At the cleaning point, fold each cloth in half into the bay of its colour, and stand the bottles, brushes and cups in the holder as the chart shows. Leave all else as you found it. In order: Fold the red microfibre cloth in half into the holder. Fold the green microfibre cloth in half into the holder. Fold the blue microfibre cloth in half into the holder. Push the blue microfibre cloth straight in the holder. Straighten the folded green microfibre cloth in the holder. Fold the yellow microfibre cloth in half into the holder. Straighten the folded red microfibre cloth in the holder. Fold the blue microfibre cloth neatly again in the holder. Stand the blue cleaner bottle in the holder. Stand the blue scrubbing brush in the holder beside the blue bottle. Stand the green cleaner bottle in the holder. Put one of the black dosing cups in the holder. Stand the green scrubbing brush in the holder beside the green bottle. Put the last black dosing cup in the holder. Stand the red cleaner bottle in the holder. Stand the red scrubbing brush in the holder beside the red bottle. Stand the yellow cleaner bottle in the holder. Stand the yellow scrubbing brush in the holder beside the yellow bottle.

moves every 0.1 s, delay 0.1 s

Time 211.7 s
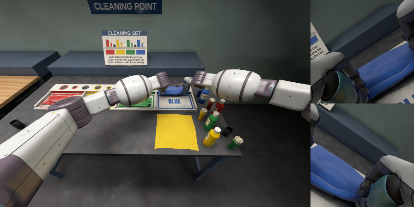C545 R559641422501599515501485599000t522552651i529572655m506569654e631556303 L513640420501599515499515401000t522445651i530433654m506434654e415585323 E500546

R501507489 L501507488
R500506489 L501507488
R501505490501499500500 L501506488
R501505490 L500505488501500500500e495502497
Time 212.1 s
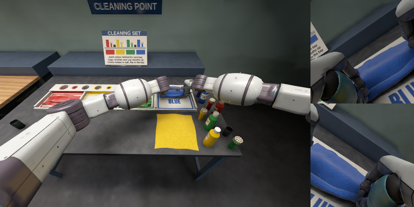C545 R559643418501599516501484599000t522552651i529572655m506569654e633558301 L513642415500599516499516401000t522445651i530433654m506434654e413588321 E500546

R501506489 L500506488
R500505489501500500500 L500506488
R500506488 L499506488500500500500
R500505488501500500500 L500505487501500500500
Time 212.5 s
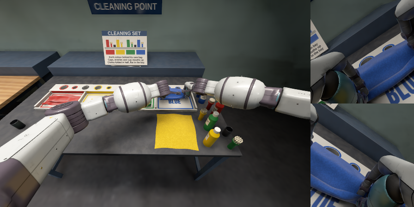C545 R559645414500599517500483599000t522552651i529572655m506569654e635560298 L513645411500599517499517401000t522445651i530433654m506434654e411589320 E500546

R501504489501500500500 L500504487
R500505488501500500500e505501494 L501505487501500500500
R500505488 L500505488501500500500
R500504488501500500500 L500505487501500500500
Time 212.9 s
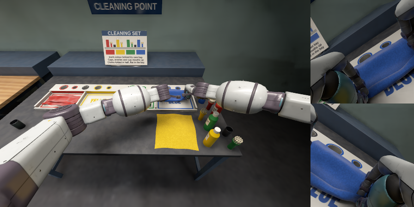C545 R559647409500598519501481598000t522552651i529572655m506569654e638561295 L513646406500598518499518402000t522445651i530433654m506434654e409592318 E500546

R500504488 L499504487e494503497
R500504488501500500500 L500503487501500500500e495502498
R500503488501500500500 L500502488e495502497
R500503488 L500503487501500500500e496504496
